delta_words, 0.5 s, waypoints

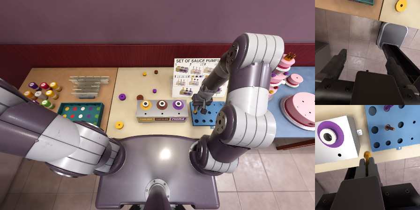R 239 682 344, 1 100 0, 100 -1 1, 9. L -414 563 134, 0 100 0, 100 0 1, 94. Base. Head 0 62. Camera 880, 0 88 47, 100 0 0

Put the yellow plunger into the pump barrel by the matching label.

R left 203 up 7 away 41 tipaway 0 close 3 L right 0 tipaway 0
